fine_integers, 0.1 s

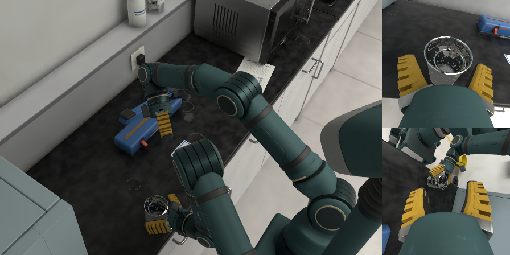R 561 -157 243, -65 49 -58, -36 48 80, 66. L 488 -15 64, 93 1 -37, 1 -100 0, 83. Camera 97 490 1197, 33 -57 -75, -83 -56 5
56085,-15686,24260,9005,-22645,-10717,6589,48759,-1495,6394,-25923,-44,-17609,8260

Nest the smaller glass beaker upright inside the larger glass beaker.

56088,-15684,24261,9005,-22646,-10716,6451,48313,-1514,6499,-25905,-5,-17601,8283
